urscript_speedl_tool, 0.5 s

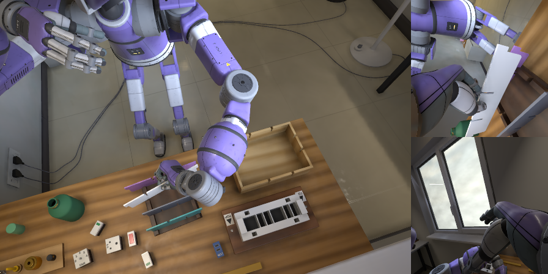R -220 348 371, 85 53 9, 33 -39 -86, 96, tips 15 -12 123, 21 106 124, 4 106 125, -13 107 122. L -165 767 215, -56 80 -22, 36 -1 -93, 1, tips 15 -38 124, 24 -55 125, 6 -52 126, -10 -41 60. Base. Camera 896, -4 90 44, 100 4 0

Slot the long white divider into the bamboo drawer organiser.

speedl(in_tool([0.000, 0.000, 0.000, 0.00, 0.00, 0.00]), a=5) # right
rq_move(0) # right
set_thumb([0.000, 0.000, 0.000]) # right
set_index([0.000, 0.000, 0.000]) # right
set_middle([0.000, 0.000, 0.000]) # right
set_ring([0.000, 0.000, 0.000]) # right
speedl(in_tool([0.046, -0.005, -0.098, -0.46, 0.00, -0.64]), a=5) # left
rq_move(255) # left
set_thumb([0.000, 0.000, 0.000]) # left
set_index([0.000, 0.000, 0.000]) # left
set_middle([0.000, 0.000, 0.000]) # left
set_ring([0.000, 0.000, 0.000]) # left
set_base([0.000, 0.000, 0.000])
